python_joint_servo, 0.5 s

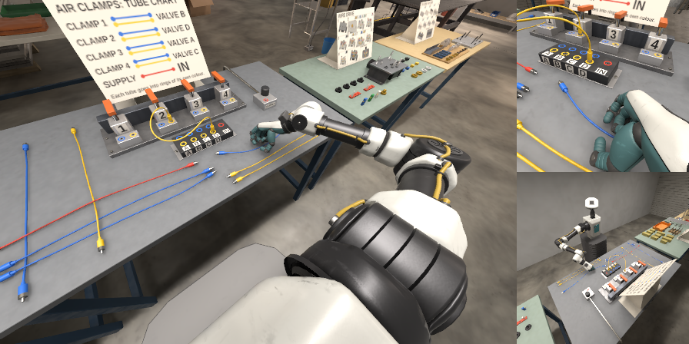R joints -4 77 114 92 -43 19, 454 -344 13, -6 50 -86, 99 11 -1, 13, tips 17 27 106, 17 67 108, 7 43 74, -10 41 65, -21 39 60. Torso joints 266. Base. Camera 100 -51 504, 44 -38 -82, -59 -80 6
arm.servo_j([-0.073, 1.342, 1.998, 1.598, -0.747, 0.339])
arm.gripper.move(0.013)
arm.move_thumb(0.017, 0.027, 0.106)
arm.move_index(0.017, 0.067, 0.108)
arm.move_middle(0.007, 0.043, 0.074)
arm.move_ring(-0.010, 0.041, 0.065)
arm.move_little(-0.021, 0.039, 0.060)
torso.move(0.266)
base.move(0.000, 0.000, 0.000)

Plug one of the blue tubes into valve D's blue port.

arm.servo_j([0.166, 1.083, 1.996, 1.428, -1.154, 0.435])
arm.move_ring(-0.010, 0.040, 0.066)
arm.move_little(-0.021, 0.039, 0.059)
